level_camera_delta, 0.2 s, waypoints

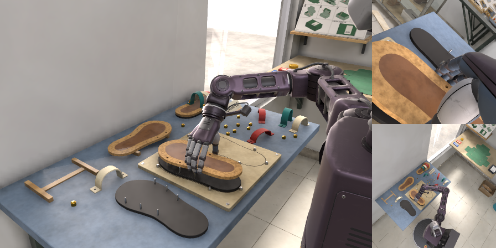R 64 463 720, 1 99 -11, -53 -9 -84, 81, tips 13 -8 104, 18 89 104, 4 88 105, -11 89 103, -23 84 88. Base. Camera 513, 1 44 90, 100 -2 0

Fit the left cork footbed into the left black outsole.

R499501497501501504489t500512503i500493502m499497500r500498500l500500500 B500501500
